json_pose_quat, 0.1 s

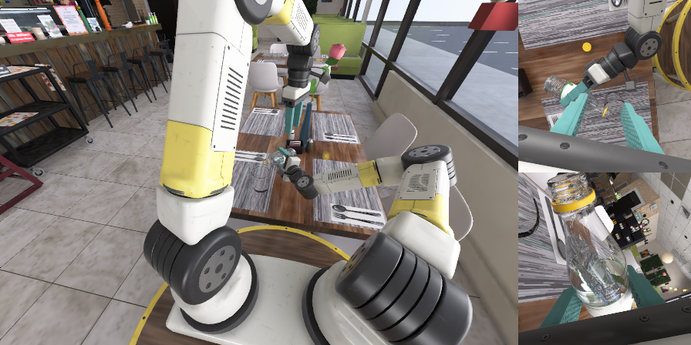R 709 69 102, 86 50 -13, 23 -15 96, 59. L 597 23 323, 0 0 -100, -92 39 0, 50. Camera -52 16 660, 74 15 -66, 20 -98 0
{"right": {"position": [0.709, 0.069, 0.102], "rotation": [0.256, 0.451, 0.601, 0.609], "gripper": 0.059}, "left": {"position": [0.597, 0.023, 0.323], "rotation": [0.001, 0.551, -0.835, -0.002], "gripper": 0.050}}

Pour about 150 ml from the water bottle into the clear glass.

{"right": {"position": [0.709, 0.069, 0.103], "rotation": [0.257, 0.450, 0.601, 0.609], "gripper": 0.056}}
